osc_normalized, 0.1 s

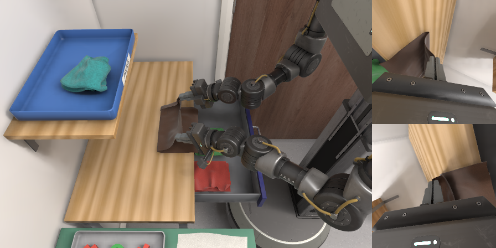R 523 -179 841, 83 -30 -47, -44 16 -88, 2. L 529 22 842, 80 -39 -46, 42 -20 89, 2. Base. Camera 477 516 1557, 3 -61 -79, -100 -2 -2

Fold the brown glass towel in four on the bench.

[-0.058, 0.004, -0.058, -0.011, -0.018, -0.011, 0.92, -0.052, -0.002, -0.054, -0.002, -0.022, 0.001, 1.00, 0.000, 0.000, 0.000]
